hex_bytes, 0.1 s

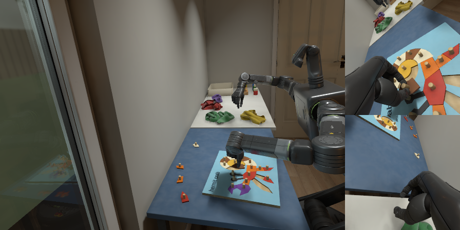R 462 485 1561, 0 100 0, -68 0 -73, 12, tips 15 28 124, 15 66 126, 6 43 74, -10 40 66, -22 40 59. L 255 566 900, 3 99 14, -20 15 -97, 0, tips 15 -36 124, 16 -57 125, 7 -45 63, -10 -42 56, -22 -42 51. Base. Camera 639, -3 30 95, 99 11 0

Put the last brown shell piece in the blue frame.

800800800800800800E0B8008008008008008008008008008008008008008008007AD75E83582180081DFFF800800800800800800800800800800800800800800800800800800
